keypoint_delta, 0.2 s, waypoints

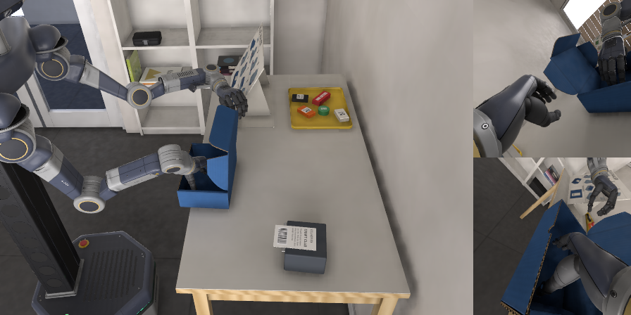R -161 941 975, 24 97 -4, 21 -1 98, 96, tips 15 -12 123, 21 106 124, 4 106 125, -12 107 122, -28 104 102. L -46 848 1219, 31 71 -63, -35 71 62, 25, tips 15 -27 124, 21 -67 125, 4 -67 125, -13 -68 121, -27 -70 109. Base. Camera 1768, -3 65 76, 100 5 0

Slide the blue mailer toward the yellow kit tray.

R500521499501499501501499501t500500500i500499501m500500501l500500500 L500500500498503503501497497t500500500i500500500m500500500r500499500l500500500 B500500500
